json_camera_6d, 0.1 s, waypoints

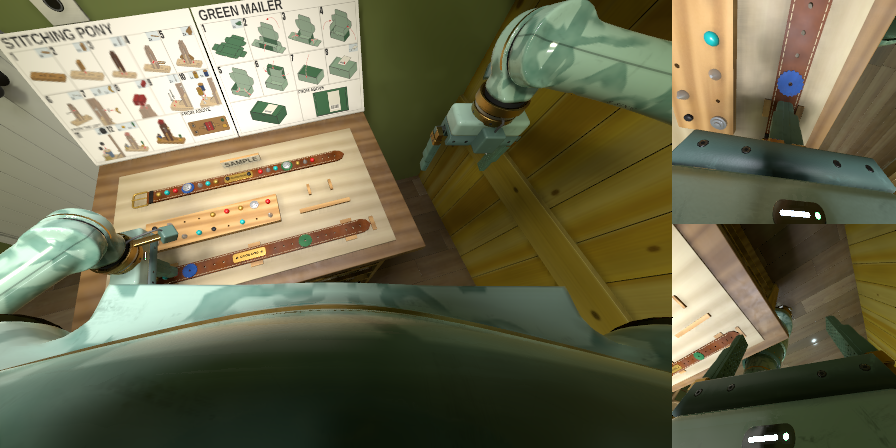R 242 -124 458, 0 41 91, 100 1 0, 110. L -378 109 510, 0 41 91, 27 88 -39, 0. Base. Camera 1397, 0 -40 -92
{"right": {"position": [0.242, -0.124, 0.458], "rotation": [0.005, -0.910, 0.414, 1.000, 0.006, 0.000], "gripper": 0.110}, "left": {"position": [-0.378, 0.109, 0.510], "rotation": [0.962, -0.249, 0.116, 0.275, 0.877, -0.395], "gripper": 0.000}, "base": [0.000, 0.000, 0.000]}

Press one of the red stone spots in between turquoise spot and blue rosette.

{"right": {"position": [0.242, -0.124, 0.458], "rotation": [0.004, -0.915, 0.404, 1.000, 0.004, -0.002], "gripper": 0.110}, "left": {"position": [-0.377, 0.116, 0.524], "rotation": [0.961, -0.250, 0.115, 0.275, 0.878, -0.392], "gripper": 0.000}, "base": [0.000, 0.000, 0.000]}
